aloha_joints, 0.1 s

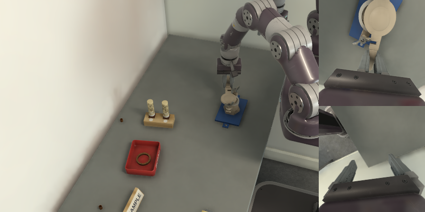R joints 43 10 31 122 1 16 61, 258 -373 182, 0 0 -100, 97 -25 0, 94. L joints -46 52 21 75 -1 31 -27, 382 -142 73, 1 0 -100, 96 29 1, 18. Torso joints 839. Base. Camera 96 1052 1215, 32 -62 -72, -92 -37 -9
[-0.801, 0.916, 0.366, 1.316, -0.012, 0.533, -0.470, 0.19, 0.749, 0.176, 0.541, 2.137, 0.011, 0.286, 1.067, 1.00, 0.839, 0.000, 0.000, 0.000]

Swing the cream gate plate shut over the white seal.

[-0.842, 0.881, 0.392, 1.362, -0.011, 0.495, -0.595, 0.16, 0.749, 0.177, 0.540, 2.136, 0.012, 0.287, 1.067, 1.00, 0.839, 0.000, 0.000, 0.000]
